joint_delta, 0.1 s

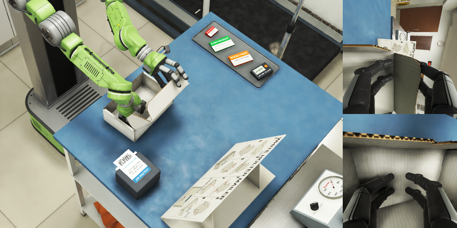R joints -1 9 53 20 49 -100 -66, 564 -109 22, -2 30 -95, -10 95 30, 23, tips 18 -19 146, 18 20 146, -18 20 146, -18 -21 146. L joints -31 4 23 77 -38 -54 -113, 681 -4 230, 97 8 -25, 25 3 97, 38, tips 19 32 146, 18 -22 144, -18 -22 144, -18 24 145. Torso joints 805. Base. Camera 1257 -806 1581, -32 43 -84, 73 68 7

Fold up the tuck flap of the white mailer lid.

R503514470491499514484516t499484504i500500500m500499499r500480505 L483479462513388545589502t500499500i500495501m500495501r500503501 T499 B500500500
